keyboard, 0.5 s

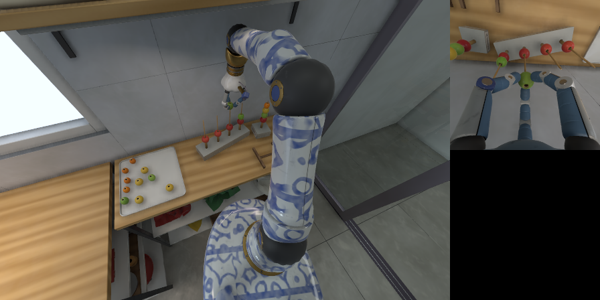R 25 455 569, -7 100 8, -99 -7 8, 22, tips 0 -17 146, 17 10 146, -18 11 146. Base. Camera 698, 0 81 58, 100 0 0

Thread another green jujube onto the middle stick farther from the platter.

> f52 x15
